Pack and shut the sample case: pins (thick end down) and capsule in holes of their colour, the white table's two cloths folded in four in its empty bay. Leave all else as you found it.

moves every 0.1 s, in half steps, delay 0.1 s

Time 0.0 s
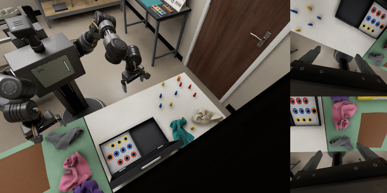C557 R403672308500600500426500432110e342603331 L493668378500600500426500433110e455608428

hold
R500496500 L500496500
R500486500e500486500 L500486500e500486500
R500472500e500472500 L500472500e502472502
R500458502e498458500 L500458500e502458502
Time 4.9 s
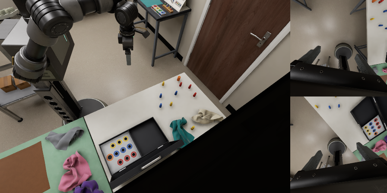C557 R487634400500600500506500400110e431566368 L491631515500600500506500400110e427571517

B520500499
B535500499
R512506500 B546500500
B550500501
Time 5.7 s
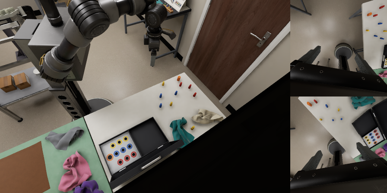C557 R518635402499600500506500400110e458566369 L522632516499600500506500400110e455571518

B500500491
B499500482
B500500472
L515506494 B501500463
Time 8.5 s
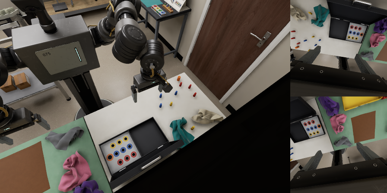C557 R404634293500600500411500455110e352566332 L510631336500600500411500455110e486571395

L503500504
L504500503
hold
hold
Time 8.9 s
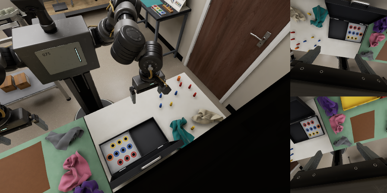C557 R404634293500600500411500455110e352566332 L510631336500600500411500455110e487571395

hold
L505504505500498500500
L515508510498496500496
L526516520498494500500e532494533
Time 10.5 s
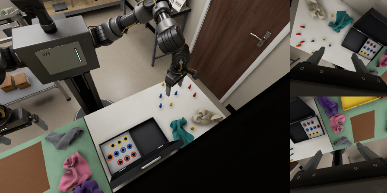C557 R404634293500600500411500455110e352566332 L552657367509599492433500426082e522583429

L579548557497482494500
L577548557497480494496
L577548559497480494500
L575546556495480493496
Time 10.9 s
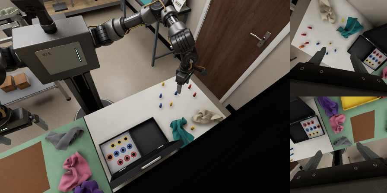C557 R404634293500600500411500455110e352566332 L568667378514599491443500418074e529591438

L577548557497482494500e535560541
L577548557497482494496e533564537
L577548559497482496500e528558532
L577548559497480494496e522554529
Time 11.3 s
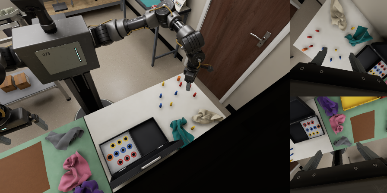C557 R404634293500600500411500455110e351566332 L582676388518598490453500412070e535603445

L575548556497480494500e519552523
L573552556499482494496e516552518
L571556556499484494500e517554512
L568562553499486494496e515554510
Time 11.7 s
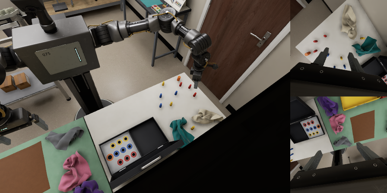C557 R404634293500600500411500455110e352566332 L598688401523597492466500406058e539614449

L562568551499488496500e511552508
L553568543498490498496e510552499
L541564538500492498500e509550495
L532554531500496498496
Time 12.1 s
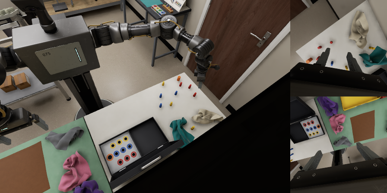C557 R404634293500600500411500455110e351566332 L608701410525597493472500404050e541624449

L525544524500498498500
L516532516500498500496
L511520512500498500500
L505510505500498500496
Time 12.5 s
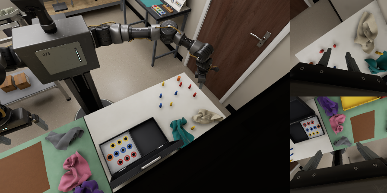C557 R404634293500600500411500455110e351566332 L612707413525597493473500404042e542629447

hold
hold
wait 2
L500506502
L501516504500500500496
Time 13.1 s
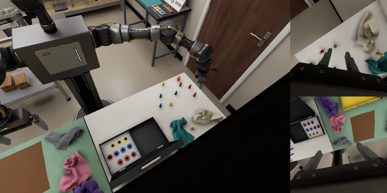C557 R404634293500600500411500455110e352566332 L612708413525597493473500404042e542629447

L501534506
L503548506500502500497
L503564508
L505576509
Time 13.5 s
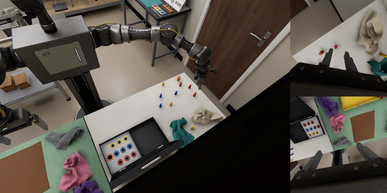C557 R404634293500600500411500455110e352566332 L612715414525597493473500404037e542634446

L503584508
L501582506
L501570504
L500558502498500498500
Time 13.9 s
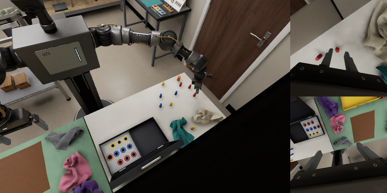C557 R404634293500600500411500455110e351566332 L613732416524597493473500404037e542644443

L500540500
L500526500
L500512500500500500500
hold
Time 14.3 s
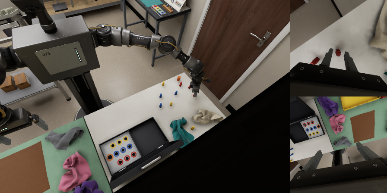C557 R404634293500600500411500455110e351566332 L613740416525596493473500404037e541648442

L498500500
hold
hold
L500498500500500500496
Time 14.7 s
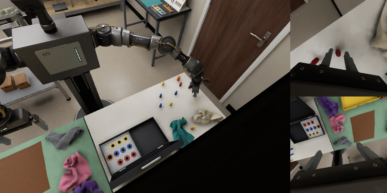C557 R404634293500600500411500455110e352566332 L613740416525597493473500404037e541648443

hold
hold
L500500500500500500496
hold
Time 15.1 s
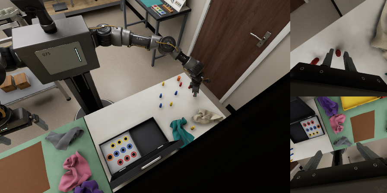C557 R404634293500600500411500455110e352566332 L613740416525597493473500404029e541648442

L500500500500500500496
hold
L498500500500500500496
hold
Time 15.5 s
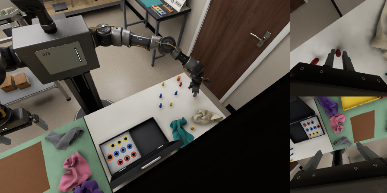C557 R404634293500600500411500455110e352566332 L613740416525597493473500404021e541648442

L500498500500500500496
L500498500
L500500500500500500496
hold
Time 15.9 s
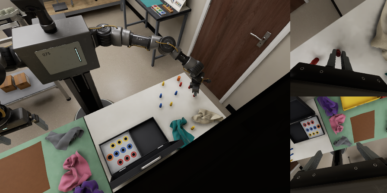C557 R404634293500600500411500455110e352566332 L613740416525597493473500404014e541648442

L500500500500500500497
hold
L500500500500500500497
L500496500500500500497
L500488500500500500497
L500474500500500500497
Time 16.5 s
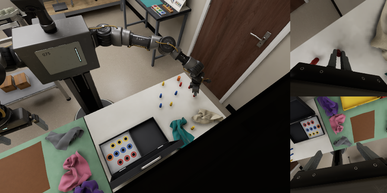C557 R404634293500600500411500455110e352566332 L613738416525597493473500404013e541647442

L500458500500500500497
L496442499500500500497
L494426497500500500497
L482424485500502500497
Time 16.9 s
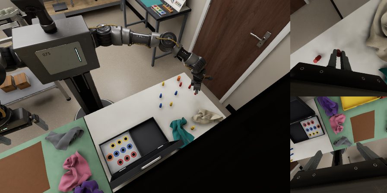C557 R404634293500600500411500455110e352566332 L612726415525596493473500404013e542641446

L460432464500506500497
L441452446500510500497
L426474434500512502497e498474516
L421490427502514502497
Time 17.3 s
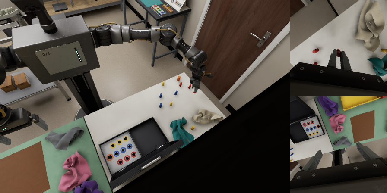C557 R404634293500600500411500455110e352566332 L600718404524597491466500406013e542634452

L419498427502514500497
L419500427500514500497
L419500427500514502497
L421500429500514502497
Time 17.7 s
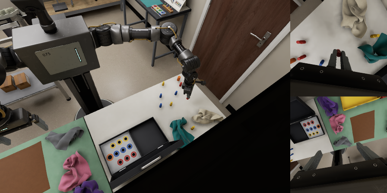C557 R404634293500600500411500455110e352566332 L584718390523597489457500410013e542633450

L419500427500514500497e499490464
L419500427500512500497e497486459
L419498427498512500497
L419500427500514502497
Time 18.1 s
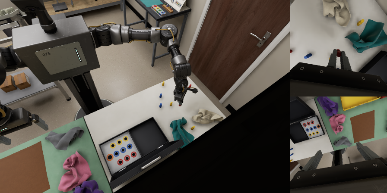C557 R404634293500600500411500455110e352566332 L568718375523596487449500414013e542631442

L421500429500514502497
L421500427500514502497
L419500427500514500497e487492432
L419500429500514500497e485490433
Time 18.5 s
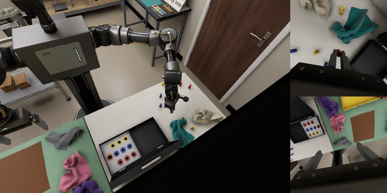C557 R404634293500600500411500455110e352566332 L552718360521597485441500419013e540630429

L419498427500514500497e481490431
L419500427500514500497
L421500429500514500497
L421500429500514502497
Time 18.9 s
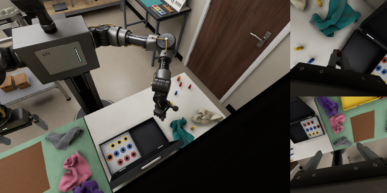C557 R404634293500600500411500455110e352566332 L536718346520597483433500425013e535629415

L421498427500514502497
L421498429500512500497e462498424
L419498429498512500497e457494426
L419498427498514500497e452498423
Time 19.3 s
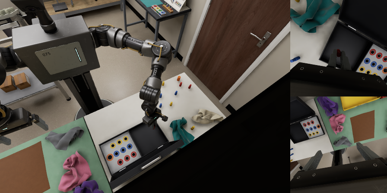C557 R404634293500600500411500455110e352566332 L522718333518597482428500431013e528629399

L419500427500514500497e448502424
L419500429500514500497e443502426
L419500429500514500497e441500432
L421498429500514500497
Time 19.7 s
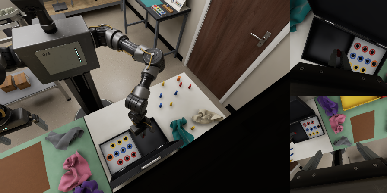C557 R404634293500600500411500455110e352566332 L504718317516597480421500439013e517629384

L421498429500514500497
L421502427498514500497
L421506427498512500497
L427512430500510500497e419512443
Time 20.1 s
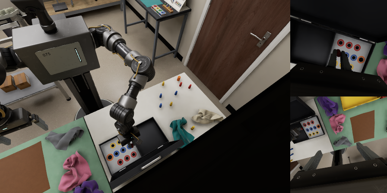C557 R404634293500600500411500455110e352566332 L490718304514597478416500446013e502631372

L438520435500506500497e420516449
L451526445500504500497
L464528455498502500497
L476522467498500500497
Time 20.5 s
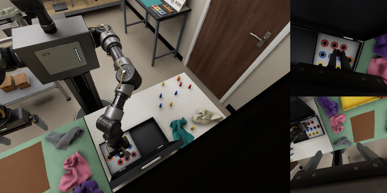C557 R404634293500600500411500455110e352566332 L479723292513597478414500448013e487636362

L485518478498500500497
L492510487500500500497
L497504496500500500497
L500500498500500500497
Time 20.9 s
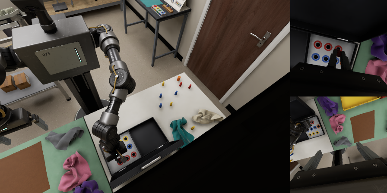C557 R404634293500600500411500455110e352566332 L477726289513597478414500448013e482639360

L500498500498500500497
L500498500500500500497
L500500500500500500497
L500508500500500500497
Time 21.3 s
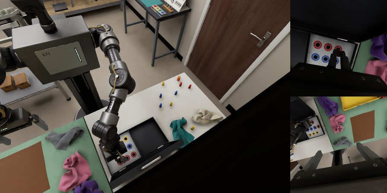C557 R404634293500600500411500455110e352566332 L477725289513597478414500448013e482638360

L498518500500500500497
L498526500500500500497
L498530498500500500497
L498530500500500500497
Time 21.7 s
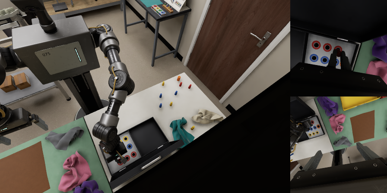C557 R404634293500600500411500455110e352566332 L477730289513597478414500448013e481642360

L498522500500500500497
L500512500498500500497
L500504500500500500497
L502500500500500500497
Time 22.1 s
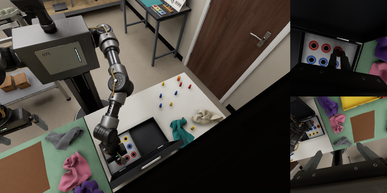C557 R404634293500600500411500455110e352566332 L477733288513597478414500448013e480644360

L500500500500500500497
L500500500500500500497
L500500500500500500497
L500502500500500500497
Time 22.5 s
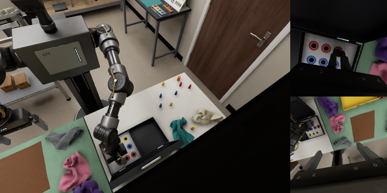C557 R404634293500600500411500455110e352566332 L477733288513597478414500448013e480644360

L502506500500500500497
L500508500500500500497
L500510500500500500497
L500510500500500500497
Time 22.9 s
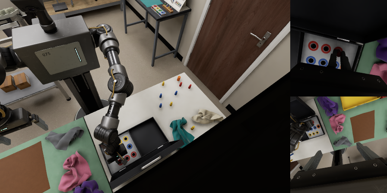C557 R404634293500600500411500455110e352566332 L477735288513597478414500448013e479646359

L500512500500500500497
L500512500500500500497
L500512500500500500497
L500510500500500500497
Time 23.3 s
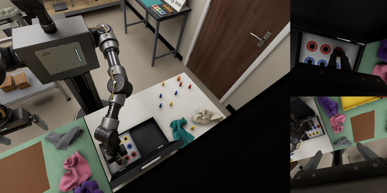C557 R404634293500600500411500455110e352566332 L477738288513597478414500448013e478647359

L498506500500500500497
L500504502500500500506
hold
hold
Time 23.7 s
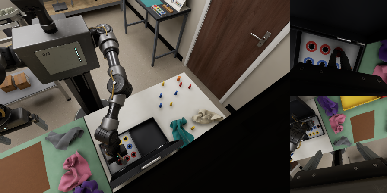C557 R404634293500600500411500455110e352566332 L477738288513596477414500448013e479648359

L500504500500500500519
hold
hold
hold
hold
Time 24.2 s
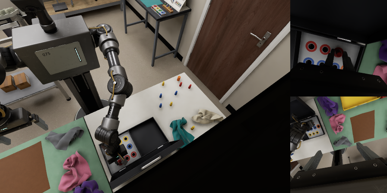C557 R404634293500600500411500455110e352566332 L477738288513596477414500448032e479648360

hold
hold
hold
hold
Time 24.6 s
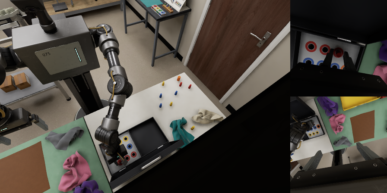C557 R404634293500600500411500455110e352566332 L477738288513596477414500448032e478648359

L500492500
L500480500
L500464500
L501452504e508460501
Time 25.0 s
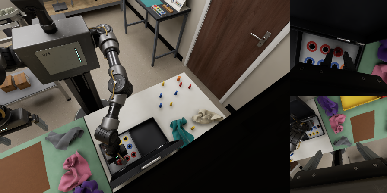C557 R404634293500600500411500455110e352566332 L477734288513596477414500448032e479646360

Re498498500 L510440513502498498500e527448508
Re501504504 L527438528502496498500e548446519
L545458554502492500500e576460534
L565472571500488500500
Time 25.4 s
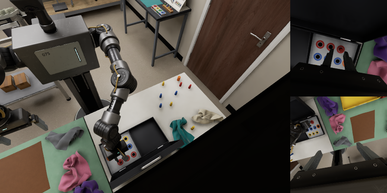C557 R404634293500600500411500455110e351566332 L481724293515597478416501446032e488636363

L576492583500486500500
L573500584500486500500
L572500582500488502500
L572500582500488500500e578490567
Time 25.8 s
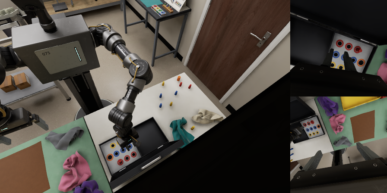C557 R404634293500600500411500455110e351565331 L496723310516596479421500438032e508634376

L574498583502486500500
L573498584502486500500
L573498584500486500500
L572502582500488500500
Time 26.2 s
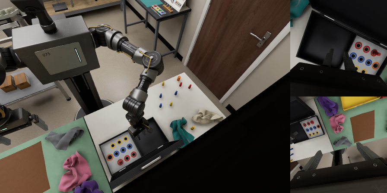C557 R404634293500600500411500455110e352566332 L511722327519596481427500431032e522633390

L572500582502488500500e552492578
L572498582502488500500
L572498582500486500500
L574500583500486500500
